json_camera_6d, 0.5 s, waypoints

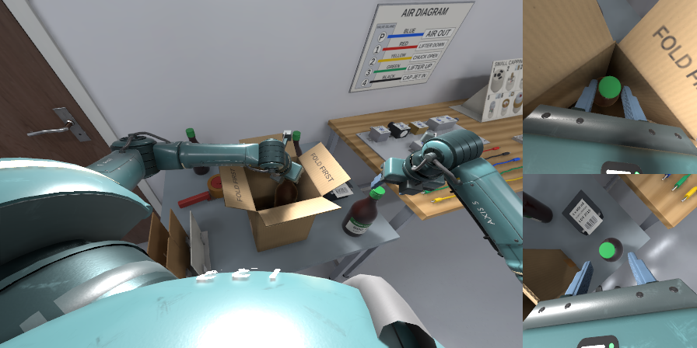R 358 38 527, 10 39 92, 96 21 -19, 64. L 93 2 629, 33 22 92, 82 42 -40, 44. Base. Head 29 46. Camera 690, 0 -70 -72
{"right": {"position": [0.358, 0.038, 0.527], "rotation": [0.261, -0.899, 0.352, 0.960, 0.205, -0.188], "gripper": 0.064}, "left": {"position": [0.093, 0.002, 0.629], "rotation": [0.471, -0.881, 0.039, 0.817, 0.419, -0.396], "gripper": 0.044}, "base": [0.000, 0.000, 0.000], "head": [0.498, 0.802]}

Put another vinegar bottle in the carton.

{"right": {"position": [0.360, 0.058, 0.580], "rotation": [0.261, -0.899, 0.353, 0.960, 0.205, -0.188], "gripper": 0.064}, "left": {"position": [0.083, -0.050, 0.554], "rotation": [0.464, -0.884, 0.045, 0.818, 0.409, -0.404], "gripper": 0.044}, "base": [0.000, 0.000, 0.000], "head": [0.494, 0.800]}
